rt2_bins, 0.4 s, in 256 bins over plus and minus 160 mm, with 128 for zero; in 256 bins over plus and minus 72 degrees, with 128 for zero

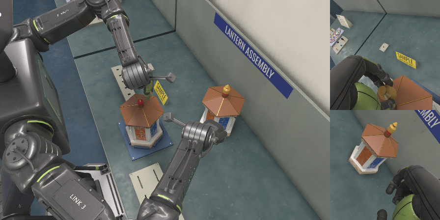R 501 -260 1010, 0 0 -100, 87 50 0, 17, tips 17 24 106, 17 69 108, 6 43 74, -10 40 66, -21 39 59. L 402 -6 1036, 2 0 -100, -42 -91 -1, 18, tips 15 -30 124, 25 -63 125, 7 -64 125, -10 -43 56, -22 -41 51. Base. Camera 218 -588 1731, 24 56 -80, 92 -40 0

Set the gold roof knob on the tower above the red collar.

0 128 129 128 128 128 128 210 128 128 128 128 128 128 128 128 128 128 128 128 128 128 128 108 134 121 128 128 137 246 128 128 128 128 128 128 128 128 128 128 128 128 128 128 128 128 128 128
